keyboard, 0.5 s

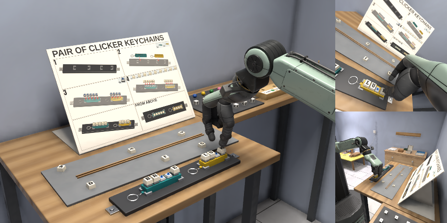R 128 425 862, 1 100 -2, -53 2 85, 11, tips 20 35 148, 21 77 151, 8 53 90, -14 48 79. Base. Camera 486, 0 38 93, 100 0 0

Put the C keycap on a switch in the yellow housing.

> a50 f2 w73 q8 thumb 0 0 1
